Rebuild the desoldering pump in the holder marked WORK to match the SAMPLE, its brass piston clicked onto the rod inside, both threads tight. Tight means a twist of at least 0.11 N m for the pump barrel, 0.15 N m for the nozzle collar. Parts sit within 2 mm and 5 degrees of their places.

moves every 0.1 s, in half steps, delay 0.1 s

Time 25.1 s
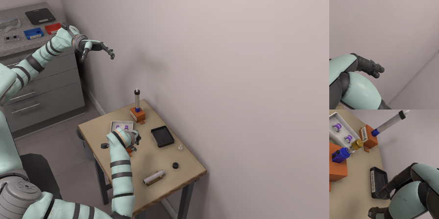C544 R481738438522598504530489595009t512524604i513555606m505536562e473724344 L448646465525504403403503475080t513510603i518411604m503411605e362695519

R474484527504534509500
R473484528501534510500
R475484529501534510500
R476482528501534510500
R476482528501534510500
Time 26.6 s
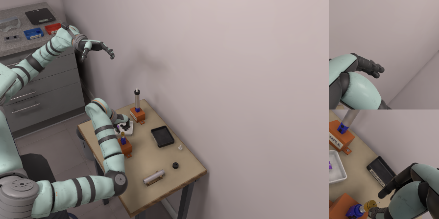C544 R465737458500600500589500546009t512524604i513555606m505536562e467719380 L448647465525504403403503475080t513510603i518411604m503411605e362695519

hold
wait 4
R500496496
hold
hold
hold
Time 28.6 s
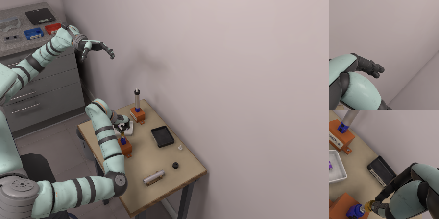C544 R466737457500600500589500546000t513532603i514545605m505536562e466720380 L447646465525504403403503475080t513510603i518411604m503411605e362695519

R497508496t500503499i500496499
R497508496t500503499i500496499
R497512496t500504499i501495498m500500497
R499514497i501494498
R497516496t501504499m500500497
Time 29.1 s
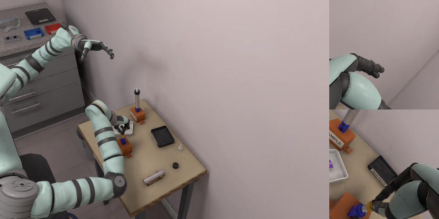C544 R466738458501600501589499546000t513533603i514544605m505537558e466721379 L447646465525504403403503475080t513510603i518411604m503411605e362695519

R497518496t501505499i501494498m500500497
R497520496
R497522496t501504499i501495498m500500498
Ri501496499m500501498
Rt500502499i500497499
Rt500501500m500500501
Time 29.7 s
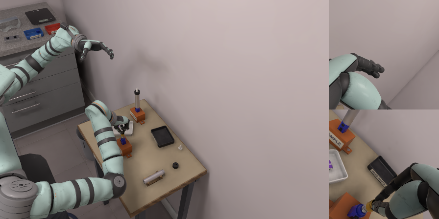C544 R466738458501600501589499546000t513533604i514545605m505537554e466721379 L447646465525504403403503475080t513510603i518411604m503411605e362696519

Ri500498500
R497518496t500501500i500499500m500500501
R499510497t500501500i500501500m500500499
R500504496t500499500
R498498495t500498500i500502500m500500499
R498484495500498500500t500497500i500503500
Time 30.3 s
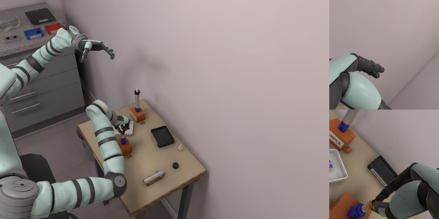C544 R466738458500600500589500546000t513532604i514545604m505537555e466721379 L448647465525504403403503475080t513510603i518411604m503411605e362696519

R500462491498494499500t500497500i499504500
R508458482499486497500t500491500i499510500m500500502
R518474471499476493500t500492501i499510501m500501503
R524490465499468490500t500493501m500499506
R527498464499466490500
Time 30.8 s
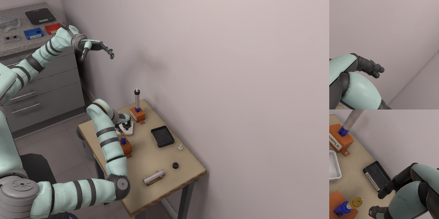C544 R469732453504600500581497559010t513524604i513555605m505538557e469718376 L447646465525504403403503475080t513510603i518411604m503411605e362695519

R526498466499466490500t500498500m500500502
R524496465497466489500m500500502
R524496465497466489500
R524500465498466492500
R525498463499466490500m500500501
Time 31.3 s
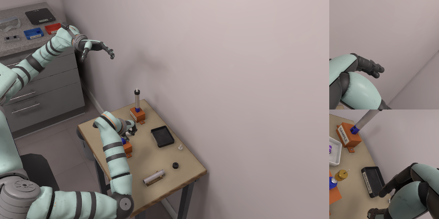C544 R476732444515599501556491582013t513522604i513557605m505537561e473721360 L447646465525504403403503475080t513510603i518411604m503411605e362695519

R525498463499466490500m500500501
R524500465499466490500
R526502466499466490500
R526506466499466490500
R522512469499466490500e490514456
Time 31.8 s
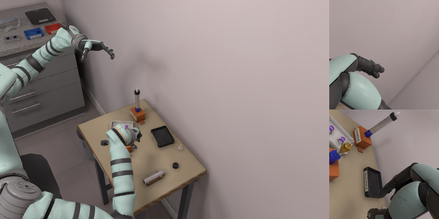C544 R484732435524597506525488596013t513522604i513557605m505536562e474722344 L448646465525504403403503475080t513510603i518411604m503411605e362695519

R519518470496466491500e489516462
R521522470496466491500e489510462
R521522470499466490500e490508465
R521520470499466490500
R521522470499464490500
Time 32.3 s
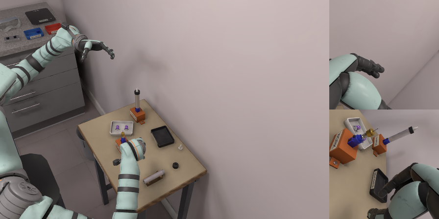C544 R490738427529595513492489599013t513522604i513557605m505536562e471724332 L448646465525504403403503475080t513510603i518411604m503411605e362695519

R521522470499466490500
R519522470497466489500
R519520470498466487500
R520520472499466490500
R520520472499466490500
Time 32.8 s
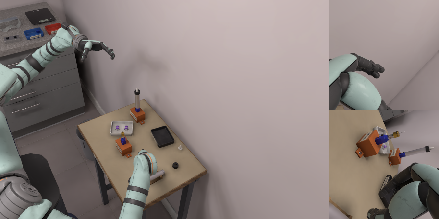C544 R496745419533592522459494591013t513522604i513557605m505536562e469725325 L448646465525504403403503475080t513510603i518411604m503411605e362695519

R514514478498476492500
R505504491499490497500
R499498497
hold
hold
hold
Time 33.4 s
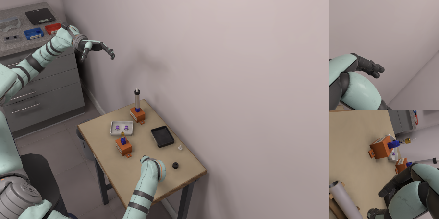C544 R499748416533591526446496584013t513522604i513557605m505536562e468726323 L448646465525504403403503475080t513510603i518411604m503411605e362695519

hold
R499498502498500499500
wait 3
Rt500499500i500502500m500500501
Rt500492502i500510502m499501510
Rt500481501i501520501m499511528
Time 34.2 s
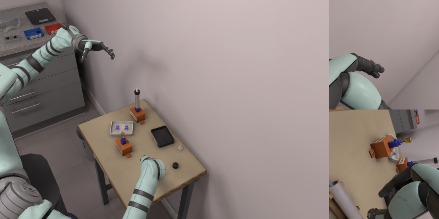C544 R499748416534591525446497584013t513521604i513558605m505536562e469725324 L448646465525504403403503475080t513510603i518411604m503411605e362695519

Rt500473499i504525499m499537539
Rt500476497i504520497m500548531
Ri503512498m501537515
Ri504506499m501521502
Rm501510500
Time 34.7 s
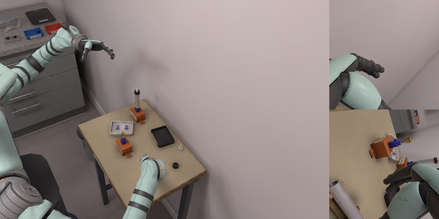C544 R499748416534591525446497584078t512492604i517587605m504579606e469725324 L448646465525504403403503475080t513510603i518411604m503411605e362695519

hold
hold
hold
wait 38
R502504501496500507500t500507502i500498501m500498500
R504508505490500513500t500513502i500492501m500493500
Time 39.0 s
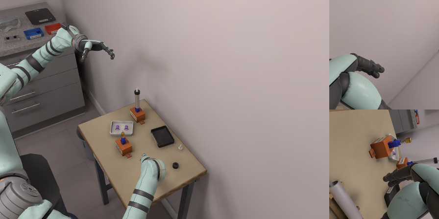C544 R499748416534591525446497584081t512490603i520589605m505589606e469725324 L448646465525504403403503475080t513510603i518411604m503411605e362695519

R506510506488500514500t500516501i500488501m500489500
R504510505488500514500t500512500i500489500m500489500
R504510505490500515500t500510500i500490500m500489500
R507510504490500515500i500490500m500488500
R507510504488500514500t500503500i500494500m500492500
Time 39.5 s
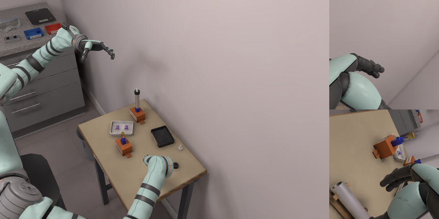C544 R501752417519597515446498584052t513509605i520573606m505574606e472722331 L448646465525504403403503475080t513510603i518411604m503411605e362695519

R505510503488500514500t500507499i500501499m500500499
R504510505490500515500t500501500i500498500m500498500
R506510506490500515500i500499500m500498500
R505510503489500512500t500503500i500495500m500495500
R503512502490500510500t500502500
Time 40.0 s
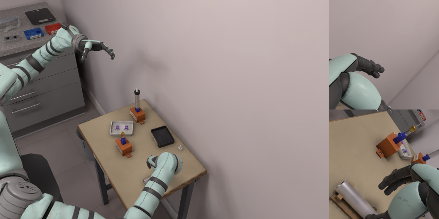C544 R503756418506600505446499584043t513512605i520568606m505568605e475720338 L448646465525505403403503475080t513510603i518411604m503411605e362695519

R501512503494500506500t500504500i500498500
R500512500498500503500t500499500i500499500
R499512497t500499500
R498512499t500499500
R498512499
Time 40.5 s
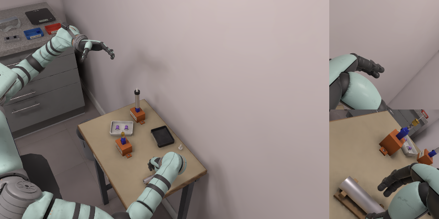C544 R503760419499600500446500584038t513514605i520565605m505565605e475720343 L448646465525504403403503475080t513510603i518411604m503411605e362695519

R498512499
R498514499
R498512499
R497506498
hold
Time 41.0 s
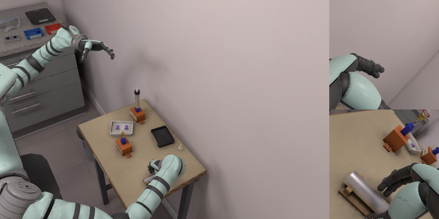C544 R503765419500600500446500584038t513514605i520565605m505565605e474722343 L448646465525504403403503475080t513510603i518411604m503411605e362695519

R498496499
hold
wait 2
R500496500t500506500i500494500m500495500
R502498501t500511500i500489500m500489500
R500498500t500512500i500488500m500488500
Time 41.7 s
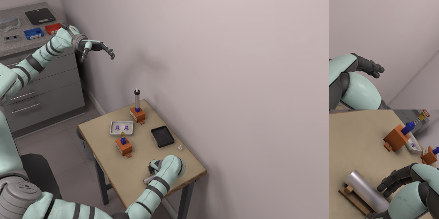C544 R504765419500600500446500584033t513517605i520562605m505562605e474722344 L448646465525504403403503475080t513510603i518411604m503411605e362695519

Rt500502500i500499500m500499500
Rt501507498i500496499m500497499
Rt501514495i499493497m500494497
Rt502519494i499489497m500490497
hold
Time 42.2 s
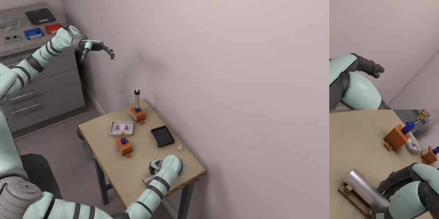C544 R504765419500600500446500584017t513526604i520555605m505555605e474722344 L448646465525504403403503475080t513510603i518411604m503411605e362695519

hold
hold
hold
R498492499
R497474498501500498500
R493454501503500495500
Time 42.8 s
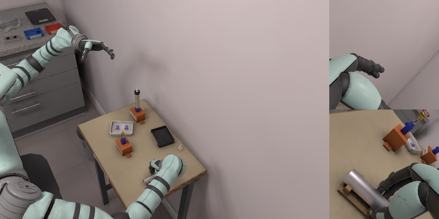C544 R503763419500600500446500584016t513525604i520554605m506554605e474721343 L448647465525504403403503475080t513510603i518411604m503411605e362695519

R484442507510498485500
R476440514519498478500
R475444516521498475500
R474446518522496473500
R474448518522496473500
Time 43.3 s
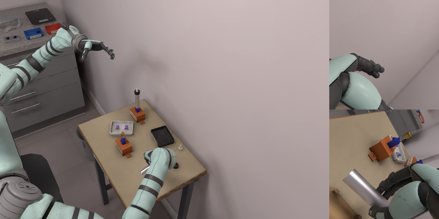C544 R499749423518597514444499583016t513525604i520554605m506554605e474720337 L448646465525504403403503475080t513510603i518411604m503411605e362695519

R474448518522496473500e489516487
R472448517522496473500
R472450517522498473500
R474450518522498473500
R474448518522496473500
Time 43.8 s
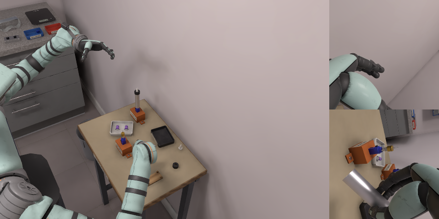C544 R493733429545582535441497581016t513525604i520554605m506554605e471724332 L448646465525504403403503475080t513510603i518411604m503411605e362695519

R474450518522496473500
R474452518522496473500
R473454519522496473500
R471460523522496473500
R464474528522496473500e477544524
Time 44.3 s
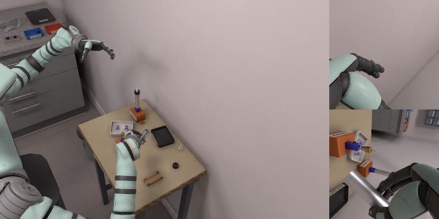C544 R486720436562559552437497578016t513525604i520554605m506554605e469728333 L448646465525504403403503475080t513510603i518411604m503411605e362695519

R459488532523496471500
R457494536523498471500
R455500539522498473500
R454502538522496473500
R454500538523496471500
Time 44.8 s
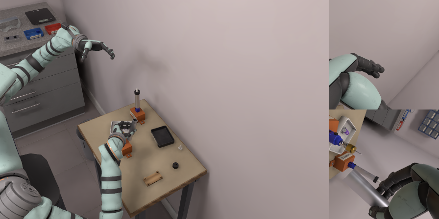C544 R476719446571532562435498576016t513525604i520554605m506554605e461740340 L448646465525504403403503475080t513510603i518411604m503411605e362695519

R454500538523498471500
R456504537522498473500
R466512529516496479500
R476518519512498486500
R487512507507500492500
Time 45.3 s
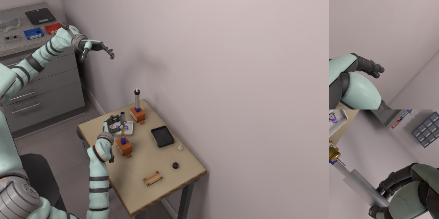C544 R465721457574502567433500574016t513525604i520554605m506554605e447753347 L447646465525504403403503475080t513510603i518411604m503411605e362695519

R496502500
hold
hold
R499506497502498501500
R500514496506498501500
R500516496
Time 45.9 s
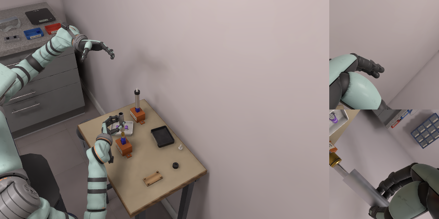C544 R465722457574500568432500574016t513525604i520554605m506554605e446754346 L448646465525504403403503475080t513510603i518411604m503411605e362695519

R499514497e488510498
R499512497e490508501
R498508499e497502498
R498504499
R499504497
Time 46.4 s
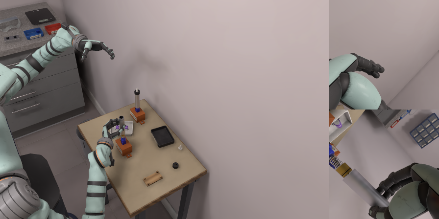C544 R465727457573499568432498573016t513525604i520554605m506554605e443756344 L448646465525504403403503475080t513510603i518411604m503411605e362695519

hold
hold
hold
R499506497
R499516497
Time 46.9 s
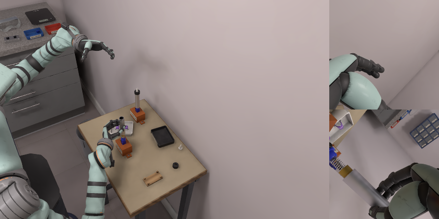C544 R465728457573499568432498573016t513525604i520554605m506554605e443756343 L448646465525504403403503475080t513510603i518411604m503411605e362695519

R498520499t503517494m499492496
R498520499
R499518497
R499514497
R498510499
